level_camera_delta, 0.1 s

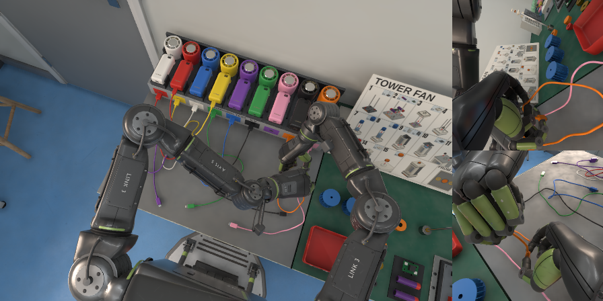R 225 903 221, 28 82 -50, -96 24 -16, 2, tips 18 34 106, 19 58 108, 7 45 62, -10 43 56, -22 42 51. L 220 851 191, 33 82 48, -94 31 11, 0, tips 18 -38 105, 19 -53 107, 7 -44 66, -10 -41 58, -22 -42 53. Base. Camera 951, 1 95 32, 100 -1 0

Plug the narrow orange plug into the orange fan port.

R500500500500500500498t501509495i502490494m500500500r500500500l500500500 L500500500500500500510t499509501i498487501m500500505r500501505l501502504 B500500500
